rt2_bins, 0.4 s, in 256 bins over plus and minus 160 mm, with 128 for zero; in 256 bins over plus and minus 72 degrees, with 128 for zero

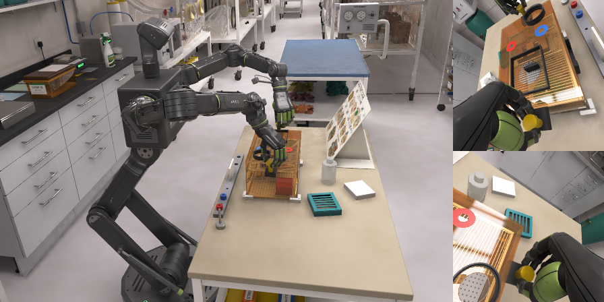R 493 -178 1000, -18 4 -98, 96 -19 -18, 20, tips 16 30 124, 22 65 125, 4 66 125, -13 60 122, -27 63 109. L 496 174 997, -6 17 -98, -34 92 18, 20, tips 16 -30 124, 21 -65 125, 4 -65 125, -12 -62 122, -28 -63 109. Base. Camera 607 -1460 1665, -19 88 -44, 98 18 -5

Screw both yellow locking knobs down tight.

0 129 127 128 128 128 46 240 128 128 128 128 127 128 128 128 128 128 128 128 128 128 128 127 130 128 127 128 44 240 128 129 129 128 128 128 128 128 128 128 128 128 128 128 128 128 128 128
